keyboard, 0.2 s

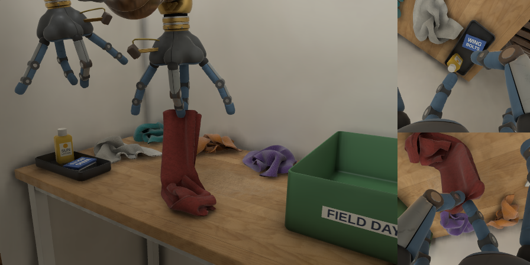R -41 141 784, 5 100 7, 16 -7 98, 2, tips 0 -10 179, 116 0 177, -1 11 179, -116 0 177. L -318 80 884, 10 98 18, 70 5 -72, 41, tips 0 30 179, 146 0 158, 0 -30 179, -144 0 160. Base. Camera 339, 0 25 97, 100 0 0

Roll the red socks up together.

R> r3 w2 x2 L> x1
